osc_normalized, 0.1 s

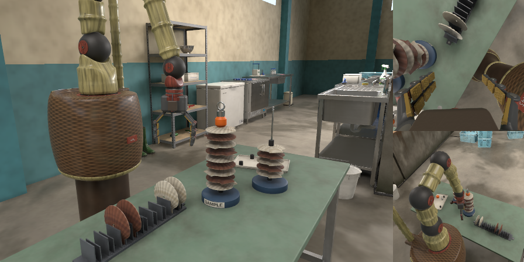R 419 -9 196, -1 -3 -100, -93 -37 2, 120. Base. Camera 986 -879 490, -46 85 -24, 88 47 -2

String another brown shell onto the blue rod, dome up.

[-0.030, -0.145, -0.016, 0.092, 0.011, -0.054, -0.82, 0.000, 0.000, 0.000]
